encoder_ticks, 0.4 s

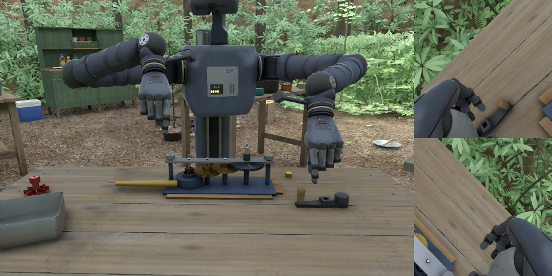R joints 89 60 -73 114 66 -82 53, 545 -248 176, 0 0 -100, 100 1 0, 23, tips 15 20 124, 16 73 125, 6 43 74, -10 40 66, -22 39 60. L joints 93 30 -98 81 -108 53 -142, 667 96 73, 0 0 -100, -93 36 1, 24, tips 15 -20 124, 15 -74 126, 7 -43 74, -10 -40 66, -21 -39 59. Torso joints 586. Base. Camera 1305 -274 360, -95 17 -27, 18 98 -1
3058,2725,1219,3349,2802,1111,2653,23,15,20,124,16,73,125,6,43,74,-10,40,66,-22,39,60,3105,2390,935,2972,815,2655,435,24,15,-20,124,15,-74,126,7,-43,74,-10,-40,66,-21,-39,59,586,0,0,2048

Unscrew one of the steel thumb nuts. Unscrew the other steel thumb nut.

3051,2679,1197,3378,2721,987,2878,23,15,20,124,15,73,125,6,44,73,-10,40,66,-21,39,59,3123,2408,967,3073,896,2654,294,24,16,-20,124,14,-74,126,7,-44,74,-10,-40,66,-21,-39,59,586,0,0,2048
